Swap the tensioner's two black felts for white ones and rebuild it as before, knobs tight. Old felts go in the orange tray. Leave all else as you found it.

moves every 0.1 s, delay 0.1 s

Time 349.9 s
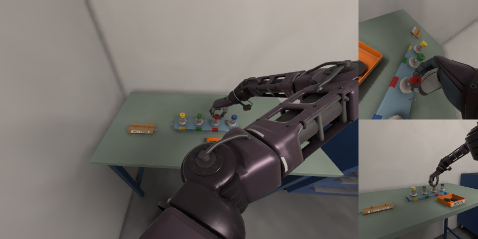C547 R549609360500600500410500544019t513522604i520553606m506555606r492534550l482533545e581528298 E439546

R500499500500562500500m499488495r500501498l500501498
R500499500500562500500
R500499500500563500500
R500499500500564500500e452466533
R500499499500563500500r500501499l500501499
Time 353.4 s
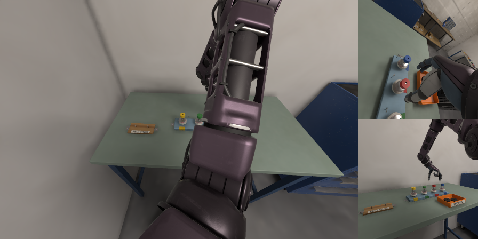C547 R549595359499600500590500457070t512498604i520581606m505581605r492533554l482533550e531502322 E439546

R500481495500480499500
R499481493500480500500e509484479
R500483491500480500500e518486478
R500486489500481500500e523489478
R500490489500484500500e520493481
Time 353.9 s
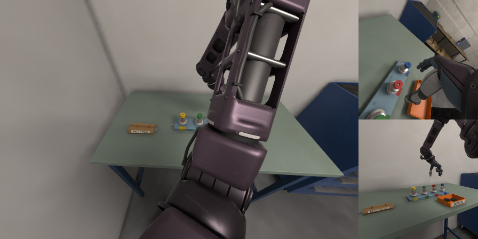C547 R549587356500600500599500489070t512498604i520581606m505581605r492534555l482533550e536494312 E439546

R499495492500490500500e513497489
Re506499496
hold
hold
hold
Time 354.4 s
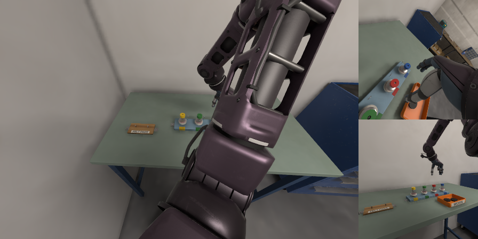C547 R549586354500600500600500498070t512498604i520581606m505581605r492534555l482533550e539493309 E439546

hold
hold
R500499499
hold
R500499499
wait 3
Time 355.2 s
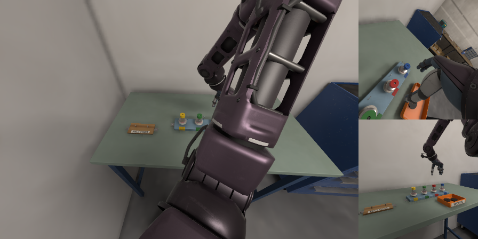C547 R550586354500600500600500498070t512498604i520581606m505581605r492534555l482533550e539493309 E439546

hold
hold
hold
hold
hold
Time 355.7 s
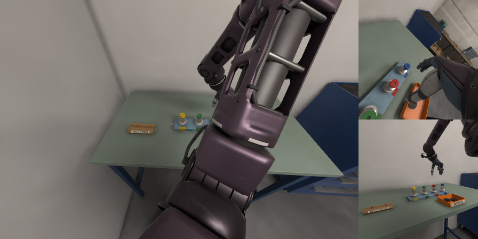C547 R550586354500600500600500498070t512498604i520581606m505581605r492534555l482533550e539493309 E439546

done
